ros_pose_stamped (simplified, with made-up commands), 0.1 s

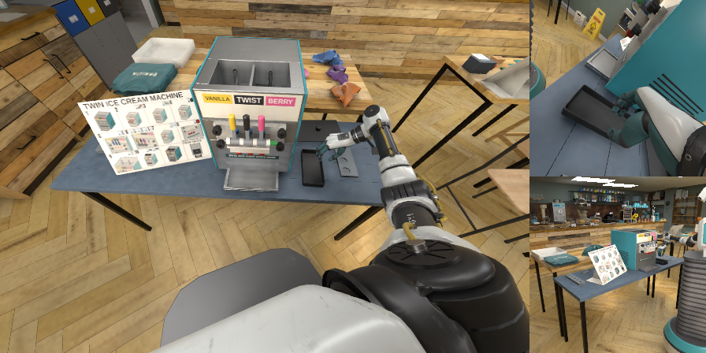R 470 -462 804, 7 16 -98, 42 89 18, 30, tips 15 24 124, 24 69 125, 6 69 125, -10 40 66, -22 39 59. Base. Head -20 52. Camera 95 -31 1387, 52 -21 -83, -34 -94 2
pose: {position: {x: 0.4701, y: -0.4617, z: 0.8041}, orientation: {x: 0.216, y: 0.972, z: 0.087, w: 0.018}}
gripper: {position: 0.0299}
thumb: {thumb_x: 0.0150, thumb_y: 0.0244, thumb_z: 0.1241}
index: {index_x: 0.0240, index_y: 0.0691, index_z: 0.1253}
middle: {middle_x: 0.0062, middle_y: 0.0695, middle_z: 0.1249}
ring: {ring_x: -0.0099, ring_y: 0.0401, ring_z: 0.0658}
little: {little_x: -0.0216, little_y: 0.0388, little_z: 0.0595}
base: {forward: 0.0000, left: 0.0000, turn_left: 0.000}
head: {pan: -0.349, tilt: 0.902}

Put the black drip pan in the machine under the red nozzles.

pose: {position: {x: 0.4682, y: -0.4629, z: 0.7748}, orientation: {x: 0.212, y: 0.974, z: 0.083, w: 0.016}}
gripper: {position: 0.0302}
thumb: {thumb_x: 0.0152, thumb_y: 0.0243, thumb_z: 0.1241}
index: {index_x: 0.0232, index_y: 0.0696, index_z: 0.1253}
middle: {middle_x: 0.0062, middle_y: 0.0696, middle_z: 0.1249}
ring: {ring_x: -0.0099, ring_y: 0.0409, ring_z: 0.0659}
little: {little_x: -0.0208, little_y: 0.0395, little_z: 0.0597}
